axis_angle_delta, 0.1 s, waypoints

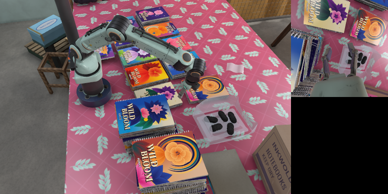R 385 -222 185, 3 35 -94, 81 54 23, 46. Camera 127 -778 847, 11 64 -76, 98 -19 -2

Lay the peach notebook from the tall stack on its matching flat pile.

position: -3.4 -8.8 3.4; rotation: 0.20 -0.69 -0.69 19.6
